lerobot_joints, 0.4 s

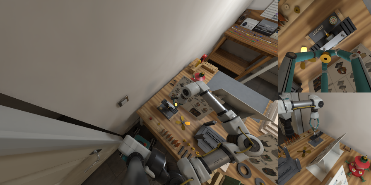R joints 111 37 -99 97 -77 90 -127, 512 -90 207, 1 -1 -100, 100 10 1, 2, tips 0 -8 199, 6 4 200, -6 3 200. Torso joints 316. Base. Camera 86 28 1023, 39 26 -88, 54 -84 -1
{"j1.pos": 110.7, "j2.pos": 36.6, "j3.pos": -99.1, "j4.pos": 96.9, "j5.pos": -77.3, "j6.pos": 90.0, "j7.pos": -126.5, "grip.pos": 1, "thumb_x.pos": 0.0, "thumb_y.pos": -8.4, "thumb_z.pos": 199.4, "index_x.pos": 6.3, "index_y.pos": 3.6, "index_z.pos": 199.7, "middle_x.pos": -5.9, "middle_y.pos": 3.3, "middle_z.pos": 199.5, "t1.pos": 316.2, "forward.pos": 0.0, "left.pos": 0.0, "turn_left.pos": 0.0}

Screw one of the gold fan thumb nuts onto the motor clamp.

{"j1.pos": 110.7, "j2.pos": 37.0, "j3.pos": -99.1, "j4.pos": 98.8, "j5.pos": -77.4, "j6.pos": 89.7, "j7.pos": -124.9, "grip.pos": 0, "thumb_x.pos": 0.0, "thumb_y.pos": 0.4, "thumb_z.pos": 196.2, "index_x.pos": -5.3, "index_y.pos": -3.2, "index_z.pos": 195.2, "middle_x.pos": 5.5, "middle_y.pos": -3.3, "middle_z.pos": 195.1, "t1.pos": 316.2, "forward.pos": 0.1, "left.pos": 0.0, "turn_left.pos": 0.0}
